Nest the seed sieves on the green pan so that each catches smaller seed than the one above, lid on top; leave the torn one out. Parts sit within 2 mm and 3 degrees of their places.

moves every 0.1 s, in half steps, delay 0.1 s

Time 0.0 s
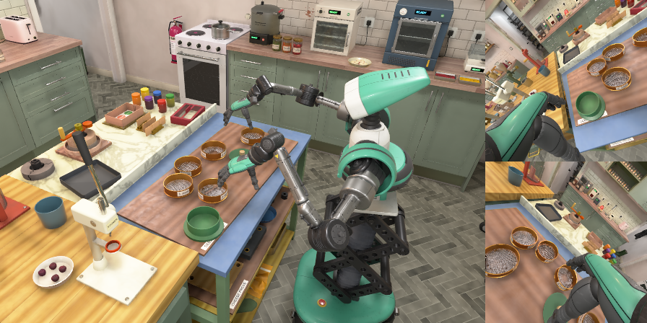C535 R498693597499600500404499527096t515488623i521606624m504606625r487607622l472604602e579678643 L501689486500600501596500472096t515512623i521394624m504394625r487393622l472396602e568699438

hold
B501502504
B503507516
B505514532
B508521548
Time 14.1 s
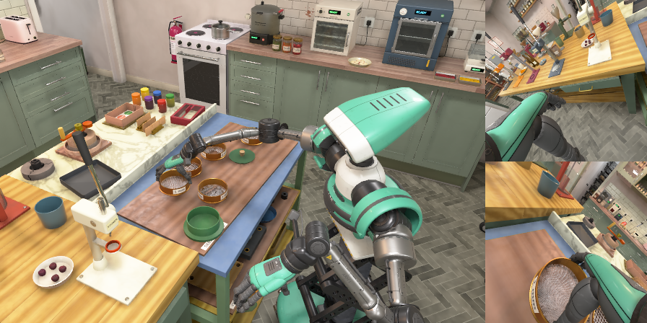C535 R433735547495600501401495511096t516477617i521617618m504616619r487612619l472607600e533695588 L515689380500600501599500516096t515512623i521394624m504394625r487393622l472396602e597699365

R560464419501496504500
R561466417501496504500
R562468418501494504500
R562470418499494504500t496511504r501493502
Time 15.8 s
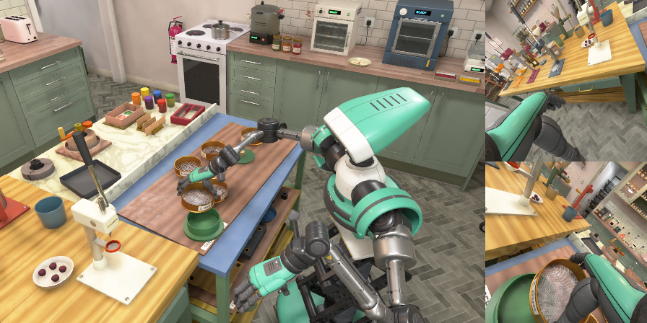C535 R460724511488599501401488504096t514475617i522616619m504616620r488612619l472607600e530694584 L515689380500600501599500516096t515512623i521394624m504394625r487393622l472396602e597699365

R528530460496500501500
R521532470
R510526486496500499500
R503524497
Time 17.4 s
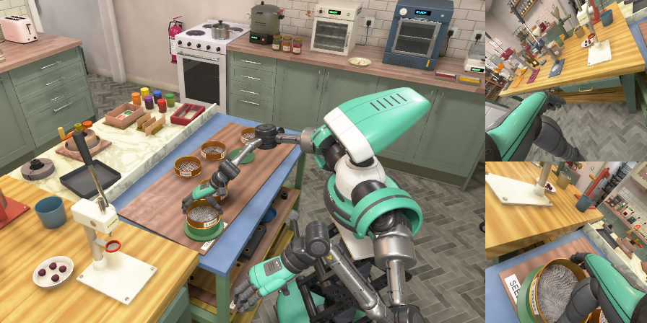C535 R465738503500600496400500505096t514475617i521616618m504616620r487611619l472607600e528699580 L515689380500600501599500516096t515512623i521394624m504394625r487393622l472396602e597699365

hold
Rt499505502i500496502m500496501r501495502
Rt501500500i500500501m500500501r500500501
R500500500t500499499i500501499m500501499r500501499l500501499
R500498500t499498499i500500499m500501499r500501499l500502499
R500492500t498498498i500501498m500502498r500501498l500503498
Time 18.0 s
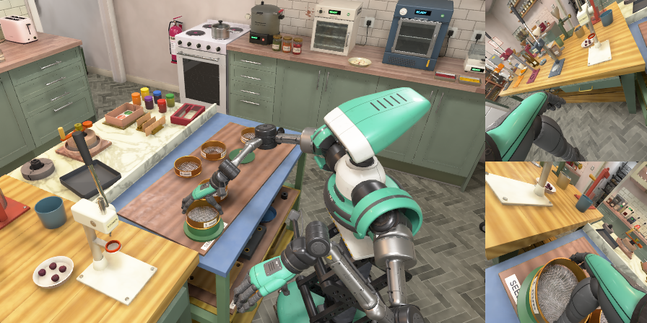C535 R465738503500600496400500505096t515474616i522618617m504618620r487613619l472607600e528699579 L515689380500600501599500516096t515512623i521394624m504394625r487393622l472396602e597699365

R500484500t497498498i500502498m500502498r500502498l500503498
R500474500t498493494i500508494m500507494r500510492l499511490
R501468504t501491491i500511491m500510491r500513490l498515486
R505468528t502493493m500510491l498511489
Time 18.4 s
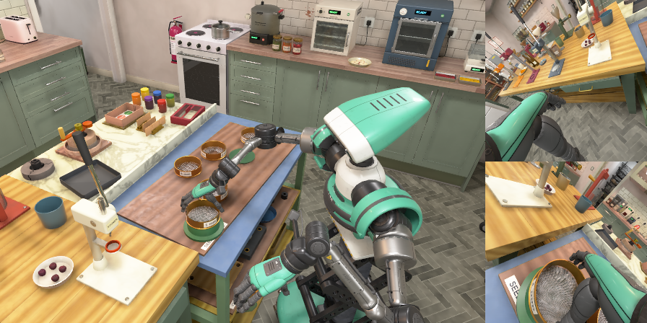C535 R464735503500600496400500505096t513470613i522621614m504621617r487617615l471613596e528698579 L515689380500600501599500516096t515512623i521394624m504394625r487393622l472396602e597699365

R509478558t502497496m500506495r500508493l499506494
R511488586502502501500
R513498601
R514504606502502499500i499500500
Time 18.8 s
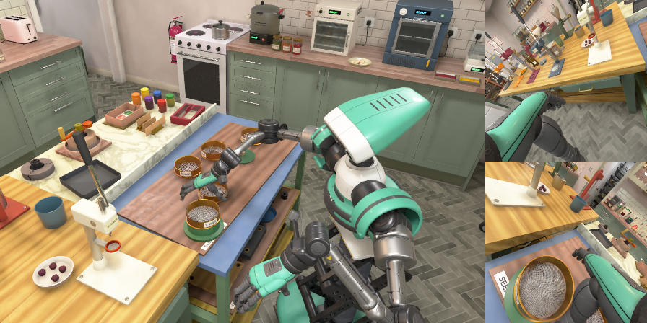C535 R466730513499600497400499505096t515463606i522630607m504630608r487630605l470624584e532695587 L515689380500600501599500516096t515512623i521394624m504394625r487393622l472396602e597699365

R514508606502502499500
R514512606502504499500
R512516605
R512516593502502501500
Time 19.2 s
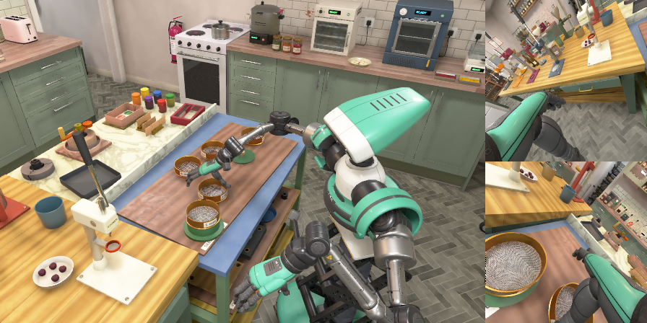C535 R469732538500600499400500507096t515463606i521630607m504630608r487630604l470624585e549692605 L515689380500600501599500516096t515512623i521394624m504394625r487393622l472396602e597699365

R509518577502502501500
R508520554
R505518535
R502510515
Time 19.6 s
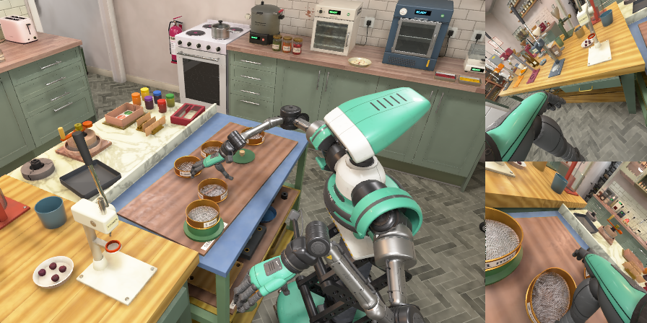C535 R471736552499600500400499508096t515463606i521630607m504630608r487630604l470624585e557690609 L515689380500600501599500516096t515512623i521394624m504394625r487393622l472396602e597699365

R501504504
hold
hold
R499522496
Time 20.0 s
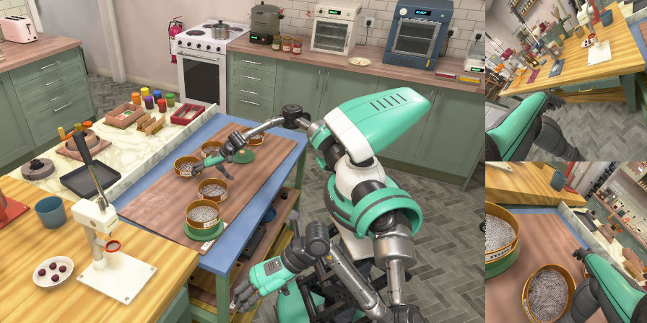C535 R471737554499600500400500508096t515463606i521630607m504630608r487630604l470624585e558690610 L515689380500600501599500516096t515512623i521394624m504394625r487393622l472396602e597699365

R498546493502500499500
R498554493
R499546496
R501534498
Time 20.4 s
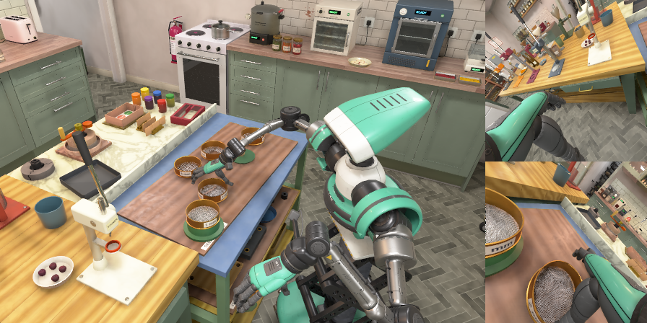C535 R470747553500600501400500508096t515463606i521630607m504631608r487631604l470624585e557693609 L515689380500600501599500516096t515512623i521394624m504394625r487393622l472396602e597699365

R500522500
R500510500
hold
hold
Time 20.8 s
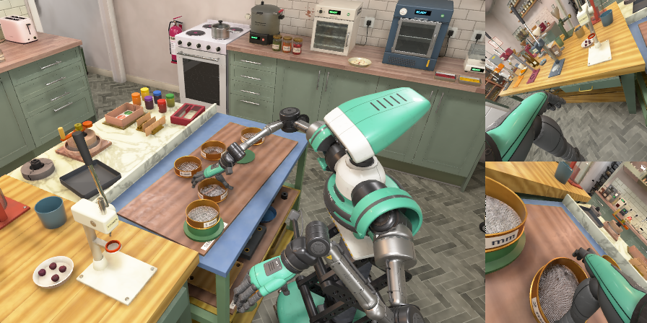C535 R470750553500600501400500508096t515463606i521630607m504631608r487631604l470624585e557693609 L515689380500600501599500516096t515512623i521394624m504394625r487393622l472396602e597699365

hold
Rt500505506i500494505m500494505r500495505l502495506
Rt500512509i500489509m500488509r500489509l502490511
Rt500512509i500488510m500488510r500489509l502489511
Rt500509507i500488509m500488509r500488509l501489509
Rt500500502i500489507m500488508r500489508l500489508
